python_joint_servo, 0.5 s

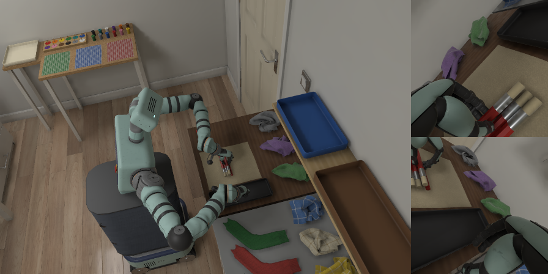R joints 79 100 -70 125 90 -47 39, 500 -288 853, 0 0 -100, 88 47 0, 28, tips 12 19 105, 18 60 106, 4 60 105. L joints 91 31 -77 110 77 -112 134, 502 -26 789, 0 0 -100, -100 1 0, 10, tips 13 -27 104, 18 -49 106, 4 -50 105. Torso joints 135. Base. Camera 283 -1055 2262, 8 64 -76, 97 -22 -9
right.servo_j([1.372, 1.737, -1.230, 2.189, 1.570, -0.812, 0.685])
right.gripper.move(0.028)
right.move_thumb(0.012, 0.019, 0.105)
right.move_index(0.018, 0.060, 0.106)
right.move_middle(0.004, 0.060, 0.105)
left.servo_j([1.588, 0.545, -1.351, 1.913, 1.346, -1.947, 2.338])
left.gripper.move(0.010)
left.move_thumb(0.013, -0.027, 0.104)
left.move_index(0.018, -0.049, 0.106)
left.move_middle(0.004, -0.050, 0.105)
torso.move(0.135)
base.move(0.000, 0.000, 0.000)

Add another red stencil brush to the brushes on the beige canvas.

right.move_index(0.018, 0.060, 0.105)
left.gripper.move(0.019)
left.move_thumb(0.012, -0.023, 0.105)
left.move_index(0.018, -0.055, 0.106)
left.move_middle(0.004, -0.054, 0.105)
base.move(0.000, 0.000, -0.001)
